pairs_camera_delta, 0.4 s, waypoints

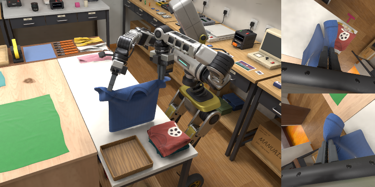R -134 -22 1067, -31 95 -1, -10 -3 99, 4. L 98 -80 1161, 0 90 43, 69 31 -65, 5. Base. Camera 1767, 5 -81 -58

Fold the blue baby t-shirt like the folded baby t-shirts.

R: position x=+11 y=+13 z=-18 rotation rx=-1.7 ry=+0.4 rz=-0.1 grip=+2 | L: position x=+11 y=+13 z=-18 rotation rx=-1.3 ry=+0.1 rz=-0.2 grip=+2 | base forward=+0 left=+0 turn_left=+0.0
